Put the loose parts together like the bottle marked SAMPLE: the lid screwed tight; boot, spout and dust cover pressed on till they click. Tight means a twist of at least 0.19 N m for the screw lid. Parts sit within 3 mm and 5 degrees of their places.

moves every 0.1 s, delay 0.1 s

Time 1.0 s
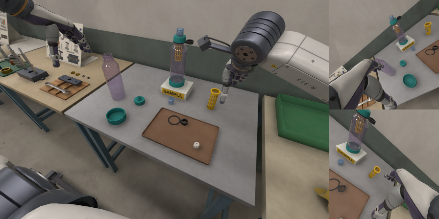C544 R549571353500600500541500591096t515488623i521606624m504606625r487607622l472604602e604545282 L425545364500600500459500409096t515512623i521394624m504394625r487393622l472396602e372553300 E524544

hold
R500498500 L500498500
R500492500e500492500 L500492500e500492500
R500484500e500484500 L500485500e500485500
R500478500e500478500 L500478500e500478500
R500473500e499475500 L500473499e500474500
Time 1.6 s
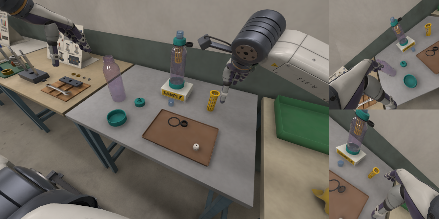C544 R549570353500600500541500591096t515488623i521606624m504606625r487607622l472604602e604545282 L425544364500600500459500409096t515512623i521394624m504394625r487393622l472396602e372552300 E524544

R500475500e499477500 L500475500e500475500
R500478500e500479500 L500478500e500478500
R500481500e500480500 L500480500e500480500
R500482500e500482500 L500482500e500482500
R500482500e500482500 L500482500e500482500
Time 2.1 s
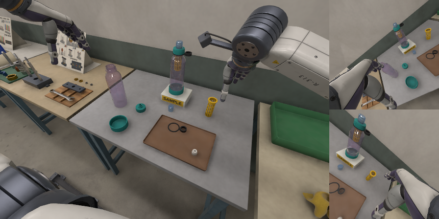C544 R549569353500600500541500591096t515488623i521606624m504606625r487607622l472604602e603544282 L425543364500600500459500409096t515512623i521394624m504394625r487393622l472396602e372551300 E524544

R500482500e500482500 L500481500e500481500
R500482500e500482500 L500482500e500482500
R500483500e500483500 L500483500e500483500
R500484500e500483500 L500484500e500484500
R500485500e501484500 L500485500e500485500
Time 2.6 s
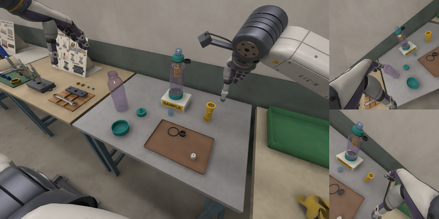C544 R549569353500600500541500591096t515488623i521606624m504606625r487607622l472604602e603544282 L425543364500600500459500409096t515512623i521394624m504394625r487393622l472396602e372551300 E524544

R500490500e501487500 L500490500e500490500
hold
hold
L500501501
hold
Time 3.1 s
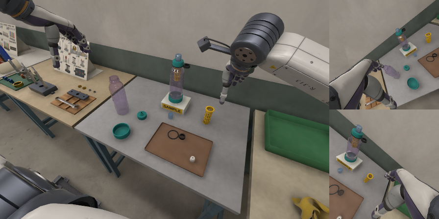C544 R549571353500600500541500591096t515488623i521606624m504606625r487607622l472604602e604545282 L425545364500600500459500409096t515512623i521394624m504394625r487393622l472396602e372553300 E524544

hold
B500502503
B500510512
B501523527
B503536542
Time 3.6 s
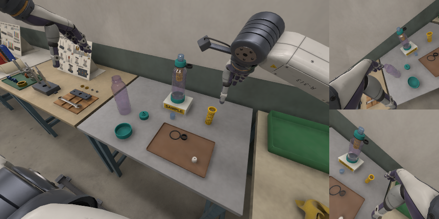C544 R549571353499600500541500591096t515488623i521606624m504606625r487607622l472604602e602545283 L425544364499600500459500409096t515512623i521394624m504394625r487393622l472396602e370553301 E524544

B504547556
B506555566
B509560572
B513562574
B517560573
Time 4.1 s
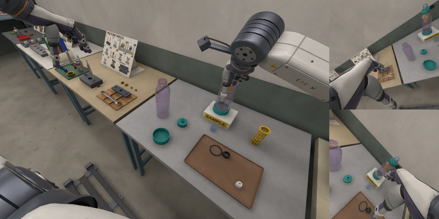C544 R549571353500600500541500591096t515488623i521606624m504606625r487607622l472604602e604545282 L425545364500600500459500409096t515512623i521394624m504394625r487393622l472396602e372553300 E524544

B519556570
B518548562
B517539552
B515528540
B510517525
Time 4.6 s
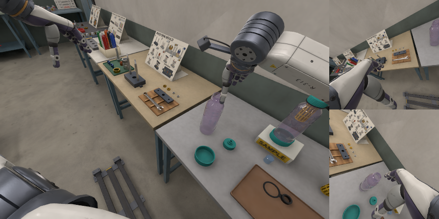C544 R550571353501600500541500591096t515488623i521606624m504606625r487607622l472604602e605545281 L425546364501600500459500409096t515512623i521394624m504394625r487393622l472396602e373553299 E524544

B504507510
hold
hold
hold
hold
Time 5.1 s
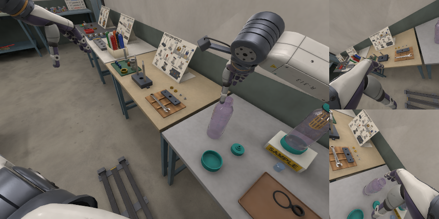C544 R549571353500600500541500591096t515488623i521606624m504606625r487607622l472604602e603545282 L425545364500600500459500409096t515512623i521394624m504394625r487393622l472396602e371553300 E524544

hold
hold
hold
hold
hold
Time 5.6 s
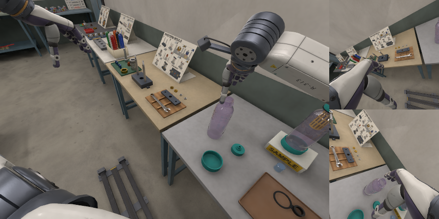C544 R549571353500600500541500591096t515488623i521606624m504606625r487607622l472604602e603545282 L425545364500600500459500409096t515512623i521394624m504394625r487393622l472396602e372553300 E524544

hold
E490500
E466500
E433500
E400500
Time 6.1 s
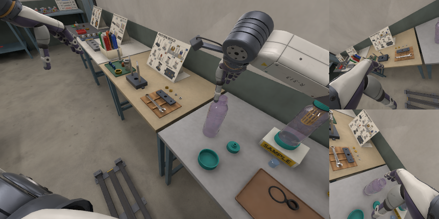C544 R536571358500600500531500595096t515488623i521606624m504606625r487607622l472604602e598545293 L411545355500600500469500405096t515512623i521394624m504394625r487393622l472396602e365553285 E518544

E377500
E368500
E377500
E401500
E437500
